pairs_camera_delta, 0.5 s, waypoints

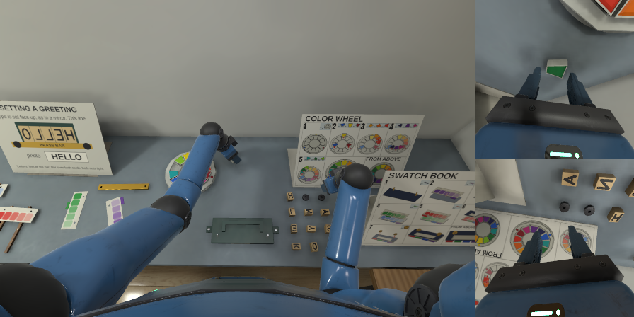R 338 97 821, 12 21 97, -95 30 5, 53. L -17 -14 974, 32 32 89, -56 -70 45, 53. Base. Head 0 57. Camera 848, 0 -54 -84

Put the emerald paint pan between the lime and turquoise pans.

R: position x=+0 y=+0 z=+0 | L: position x=+0 y=+7 z=+11 rotation rx=+0.0 ry=-0.1 rz=-0.1 grip=-27 | base forward=+0 left=+0 turn_left=+0.0 | head pan=+0.1 tilt=+0.0
